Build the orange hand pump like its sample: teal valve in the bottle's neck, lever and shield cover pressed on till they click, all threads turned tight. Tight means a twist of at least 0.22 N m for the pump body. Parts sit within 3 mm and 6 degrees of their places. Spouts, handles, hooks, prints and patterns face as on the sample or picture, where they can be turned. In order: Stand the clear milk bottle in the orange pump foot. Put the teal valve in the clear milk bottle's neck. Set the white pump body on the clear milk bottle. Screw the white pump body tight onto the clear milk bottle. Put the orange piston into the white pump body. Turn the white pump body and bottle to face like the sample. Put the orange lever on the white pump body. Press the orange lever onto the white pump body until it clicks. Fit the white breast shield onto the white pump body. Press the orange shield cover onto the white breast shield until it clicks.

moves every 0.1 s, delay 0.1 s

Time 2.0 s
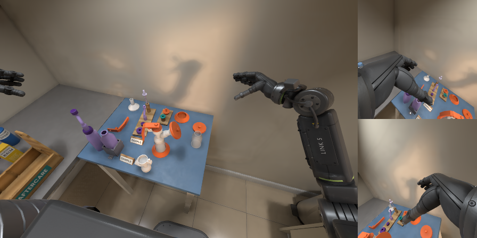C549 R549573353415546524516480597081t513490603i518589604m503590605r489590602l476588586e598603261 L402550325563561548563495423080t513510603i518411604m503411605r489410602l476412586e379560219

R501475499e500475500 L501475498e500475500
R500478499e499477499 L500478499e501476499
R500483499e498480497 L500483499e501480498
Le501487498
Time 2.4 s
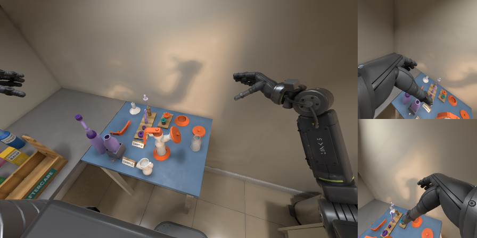C549 R549573353415546524516479597081t513490603i518589604m503590605r489590602l476588586e598603261 L402551325563561548563495423080t513510603i518411604m503411605r489410602l476412586e380560219

R501496498 L501495498
hold
hold
R501498499
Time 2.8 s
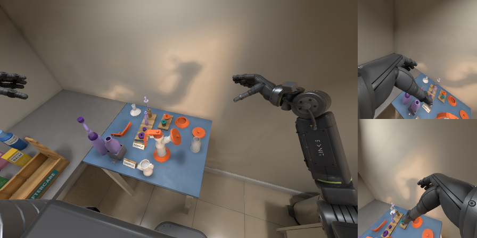C549 R549575353415546524516480597081t513490603i518589604m503590605r489590602l476588586e598602260 L402552325563561548563495423080t513510603i518411604m503411605r489410602l476412586e380560219

hold
hold
Lm500502500
Li498500500m500517498r500511501l500503502
Li496500500m500540486r500539494l501520506
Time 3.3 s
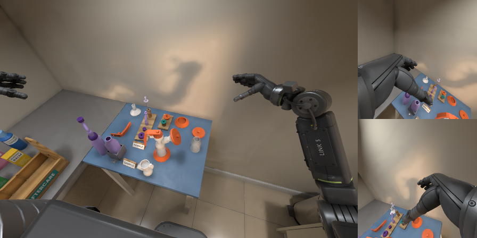C549 R549574353415546524516479597081t513490603i518589604m503590605r489590602l476588586e598602260 L402552325563561548563495423080t513510603i518411604m503412605r489410602l476412586e380560219

Li496500500m501548466r501552474l505547495
Li497500500m502535461r502542458l506552471
Lm502515471r502520460l504534461
Lr500504477
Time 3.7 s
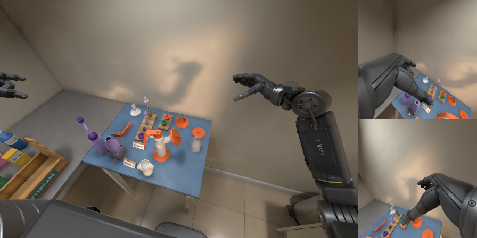C549 R549574353415546524516480597081t513490603i518589604m503590605r489590602l476588586e598602260 L402552325563561548563495423061t513510603i513411604m505462570r491465571l482465573e380560219

Lm500500496r501501492
Lr500501497
R500498498500500501500 Lm500500499r500500499l501500498
R498495497499499505500e502499500 Lr500500499
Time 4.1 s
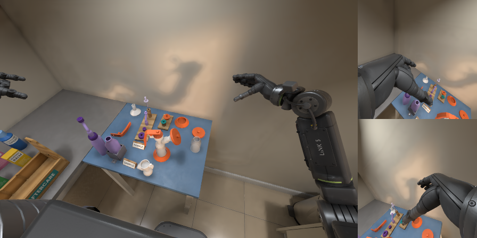C549 R549574353415546524516480597081t513490603i518589604m503590605r489590602l476588586e598602260 L402552325563561548563495423061t513511603i513411604m505463563r492467556l482468553e380560219

R494489494497498511500e504497499
R490482491494496519500e506494499 Ll500500499
R486474488490495527500e508492499
R485467486486493535500e511490499
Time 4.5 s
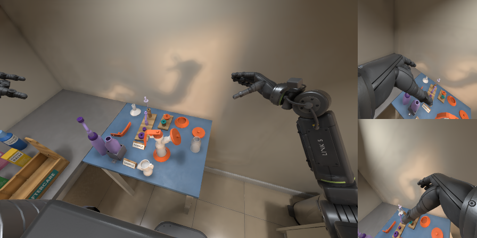C549 R546570351408533520516487598081t513490603i518589604m503590605r489590602l476588586e599602260 L402552325563561548563495423061t513511603i513411604m505463562r492466556l482468551e380560219

R486461484481491542500e513488498 Ll500499499
R491455483475489549500e515486497
R497452484467487555500e516484496
R505452487460486560500e517483495
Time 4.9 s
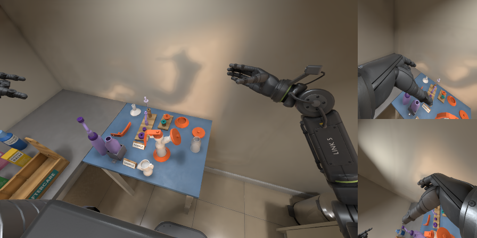C549 R541554346401485507504517598081t513490603i518589604m503590605r489590602l476588586e603597259 L402552325563561548563495423061t513511603i513411604m505463562r492466556l482467550e380560219

R514456493453485564500e518482493
R523462501446484568500e518480493
R531473510440483571500e519479491
R537487518436483574500e519478489
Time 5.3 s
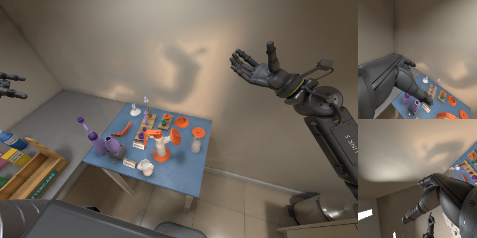C549 R547537345438424520457555572081t513490603i518589604m503590605r489590602l476588586e610591257 L402552325563560548563495423061t513511603i513411604m505463562r492466556l482467550e380560219

R541504523433484576500
R542521525430487577500
R541538522429490578500
R537552516429494578500
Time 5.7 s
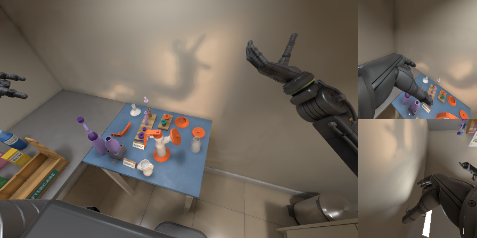C549 R563540355501438578405524520081t513490603i518589604m503590605r489590602l476588586e616583253 L402552325563561548563495423061t513511603i513411604m505463562r492466556l482467550e380560219

R532562507431499577500
R526566496434504574500
R520567486437509570500e512480483
R514564477440513565500e511480483
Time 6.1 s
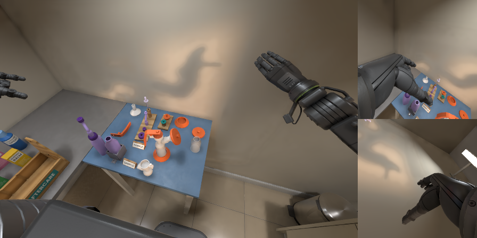C549 R574561359520518596413459525081t513490603i518589604m503590605r489590602l476588586e621575247 L402552325563561548563495423061t513511603i513411604m505463562r492466556l482467550e380560219

R510558470444516559500e509482484
R505549466450517552500e507485485
R502540465456518544500e506487486
R500532467462517537500e504489490
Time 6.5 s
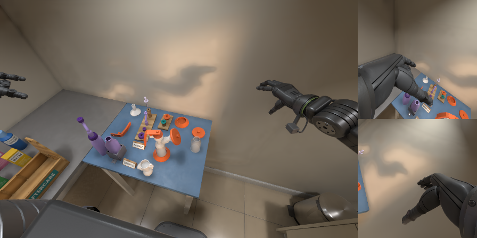C549 R578584349494581558462444574081t513490603i518589604m503590605r489590602l476588586e625569241 L402552325563561548563495423061t513511603i513411604m505463562r492466556l482467550e380560219

R499524471468515529500e504491490
R499516477475511522500e503493493
R499510484483508514500e502496495
R499505491491504508500e501497498
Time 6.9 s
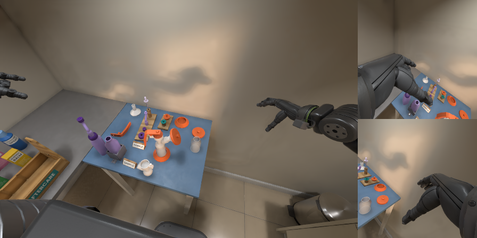C549 R576595337465591523498474597081t513490603i518589604m503590605r489590602l476588586e626566238 L402552325563561548563495423061t513511603i513411604m505463562r492466556l482467550e380560219

hold
R500500498
hold
hold
hold
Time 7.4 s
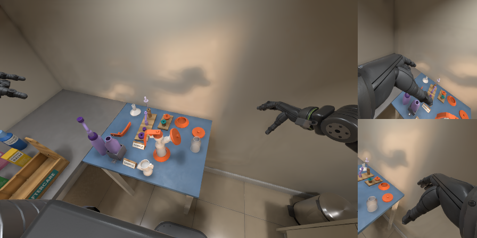C549 R576596336461590519501479598081t513490603i518589604m503590605r489590602l476588586e626565237 L402552325563561548563495423061t513511603i513411604m505463562r492466556l482467550e380560219

hold
hold
R500499498
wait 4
Rr500499500
Ri501500500m501500500r500483501l501493503
Ri502500500r501456489l503469505
Rm502500500r502446464l506449489
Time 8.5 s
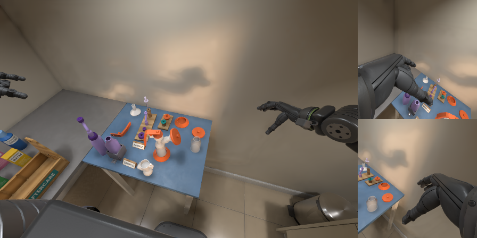C549 R576596336461590519501479598081t513490603i518589604m504590605r489581603l477584588e626565237 L402552325563561548563495423061t513511603i513411604m505463562r492466556l482467550e380560219

Rr502463455l505453465
Rr501486465l504475460
Rl501495474
Rr500500496l500500493
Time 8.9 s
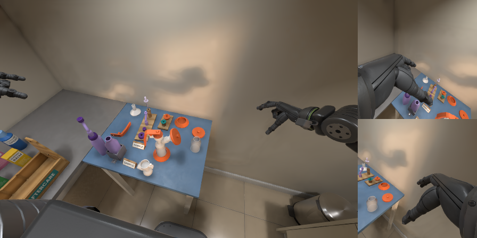C549 R576596336461590519501479598081t513489603i520589604m505590605r491534559l482532555e626565237 L402552325563561548563495423061t513511603i513411604m505463562r492466556l482467550e380560219

Rr500500498l500500498
B501505497
Rl500500499 B503513491
Rl500501499 B505523483
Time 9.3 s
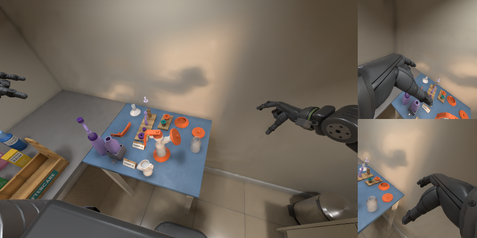C549 R576596336461590520501479598081t513489603i520589604m505590605r491534556l482532551e626565238 L402552325563561548563496423061t513511603i513411604m505463562r492466556l482467550e379560219

R495499501 B506532477
B508540472
B510546467
B512552463
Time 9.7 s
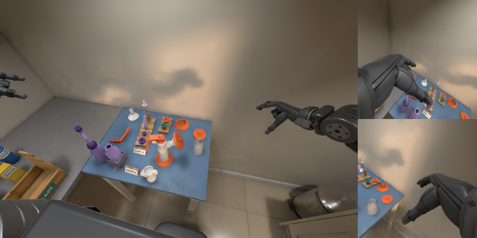C549 R575596336461590520501479598081t513489603i520589604m505590605r491534556l482533550e625565238 L401552325563561548563495423061t513511603i513411604m505463562r492466556l482467550e379560219

B513557459
B514560457
B515561456
B515561456
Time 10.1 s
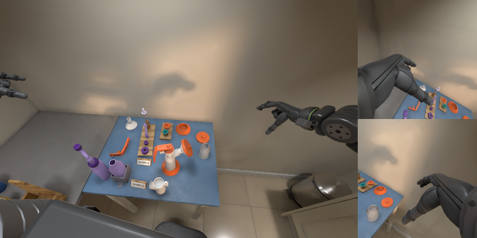C549 R576596336461590520501479598081t513489603i520589604m505590605r491534556l482533550e629565238 L402552325563561548563495423061t513511603i513411604m505463562r492466556l482467550e383560216

B514560457
B513558459
B512553462
B510547465
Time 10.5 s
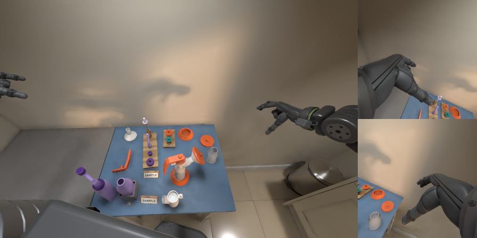C549 R576596335461590519501479598081t513489603i520589604m505590605r491534556l482533550e630565237 L402552325564560548563495423061t513511603i513411604m505463562r492466556l482467550e383560216

B509541470
B507533476
B505525483
B503515489
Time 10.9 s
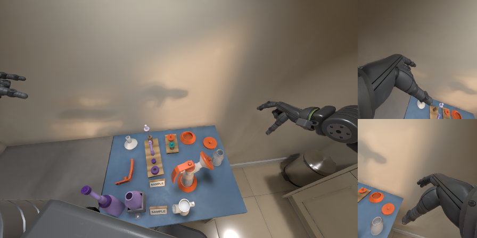C549 R577596335461590519501479598081t513489603i520589604m505590605r491534556l482533550e628565236 L403552325564560548563495423061t513511603i513411604m505463562r492466556l482467550e381560219

B501506495
hold
hold
hold
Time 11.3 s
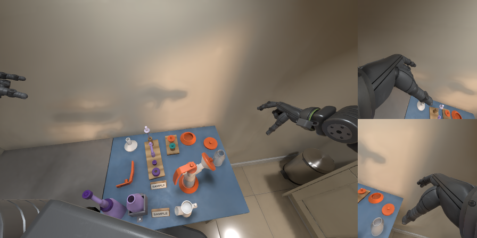C549 R577596335461590519501479598081t513489603i520589604m505590605r491534556l482533550e627565236 L403552325564561548563495423061t513511603i513411604m505463562r492466556l482467550e380560218

hold
hold
R496506499499500500500t500505501i500494501m500495500 L503506502500503501500t500495501i500505501
R494515498498500501500 L512511504500506503500t500489501i500510501
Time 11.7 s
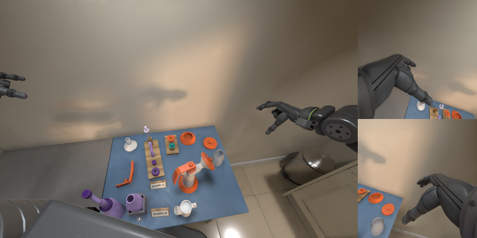C549 R576596335461590519501479598081t513489603i520589604m505590605r491534556l482533550e627565237 L402552325563561548563495423060t513511603i513411604m505463562r492466556l482467550e380560219

R491526498497501503500m500495500 L521518508500509505500t500489501i500512501
R488534499497501504500t500506501i500498500m500498500 L527524512500512507500t500487500i500513500
R484543498495501504500t500516502i500493501m500494500r500500498l501500498 L532531516499516509500t500488500i500513500
R481549498495501504500t500501500i501500500m500498500r500500499l501500500 L536535518499518510500t500488500i500513500
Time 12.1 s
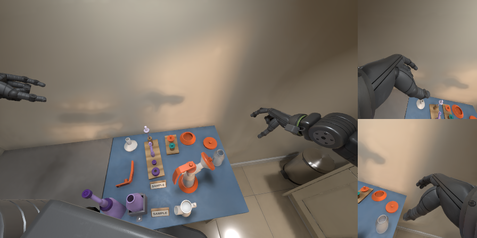C549 R572605335458589517503483599074t513496605i520582605m505584605r491534556l482533550e625568238 L409559329565565540554499416039t513497605i513426605m505463562r492466556l482467550e378559222

R480553498494502504500i500501500 L539538519499519511500t500487500i500512500
R479555498494502505500r500500501l500500501 L540538519499519511500t500489500e489494536
R479555498494502505500m500501500 L541539519499520511500t500491500e490494543
R479554497494501505500 L541538519499520511500t500498500i500503500
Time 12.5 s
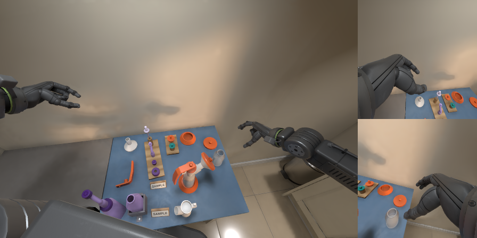C549 R566622335454588512505490599072t513497605i520582606m505582605r491534555l482533550e623577242 L421571334564573526535503407020t513484605i513439605m505463562r492466556l482467550e375557232

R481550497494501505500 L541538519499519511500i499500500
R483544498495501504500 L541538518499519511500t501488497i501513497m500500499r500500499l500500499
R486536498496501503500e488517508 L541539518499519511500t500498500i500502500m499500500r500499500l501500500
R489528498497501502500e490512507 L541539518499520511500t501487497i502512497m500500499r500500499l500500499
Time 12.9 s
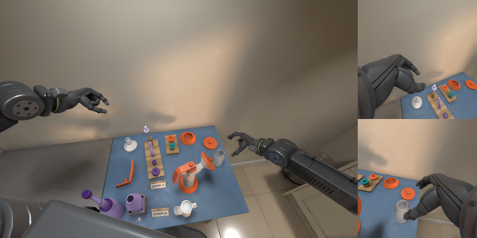C549 R558641334449586505507498600073t513496604i520582606m505582605r491534556l482533550e617586245 L437587342557582508508504400009t513476604i513446604m505463562r492466555l482467550e372554249

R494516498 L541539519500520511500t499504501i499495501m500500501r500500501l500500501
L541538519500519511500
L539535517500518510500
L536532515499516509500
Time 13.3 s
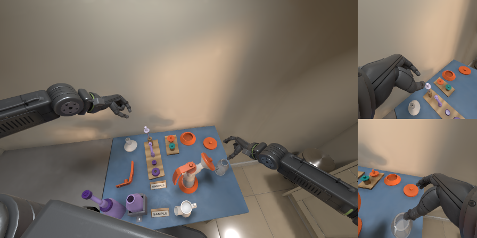C549 R556647334448585504507500600073t513496604i520582606m505582605r491534556l482533550e615590246 L451602348546589495484503401010t513477604i513444605m505463563r492466556l482467550e375553270

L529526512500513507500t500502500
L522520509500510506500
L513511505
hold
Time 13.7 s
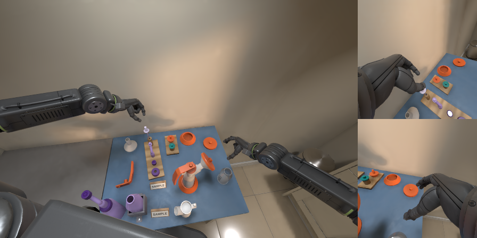C549 R556647333448585504507500600073t513496604i520582606m505582605r491534556l482533550e615590246 L461611352536592488468500405013t512479604i513443605m505463563r492466556l482467551e381554286

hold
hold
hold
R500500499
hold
